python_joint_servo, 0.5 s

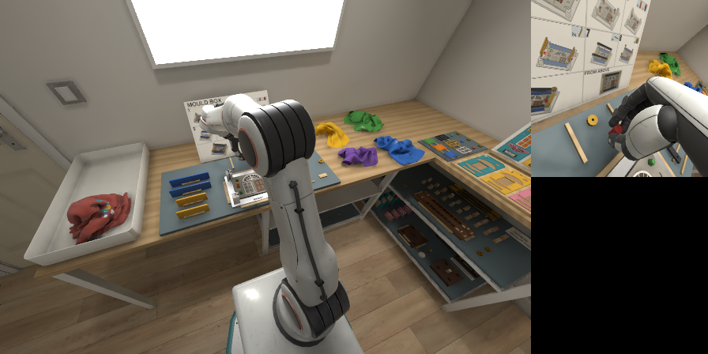R joints -11 24 94 -61 67 75, 698 -2 80, 0 0 -100, 50 -87 0, 8, tips 22 51 176, 34 81 178, 8 81 178, -14 58 81, -31 59 73. Torso joints 403. Base. Camera 17 130 669, 64 -23 -74, -34 -94 0
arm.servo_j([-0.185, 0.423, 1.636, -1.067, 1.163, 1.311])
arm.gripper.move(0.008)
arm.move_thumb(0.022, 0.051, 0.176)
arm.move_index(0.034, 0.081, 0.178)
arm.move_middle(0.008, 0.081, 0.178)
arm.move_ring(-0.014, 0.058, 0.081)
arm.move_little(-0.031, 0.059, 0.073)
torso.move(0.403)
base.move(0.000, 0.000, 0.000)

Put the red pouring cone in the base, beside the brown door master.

arm.servo_j([-0.143, 0.104, 2.001, -1.097, 1.071, 1.381])
arm.gripper.move(0.000)
arm.move_thumb(0.022, 0.057, 0.174)
arm.move_index(0.033, 0.078, 0.177)
arm.move_middle(0.008, 0.077, 0.177)
arm.move_ring(-0.015, 0.060, 0.080)
arm.move_little(-0.031, 0.060, 0.072)
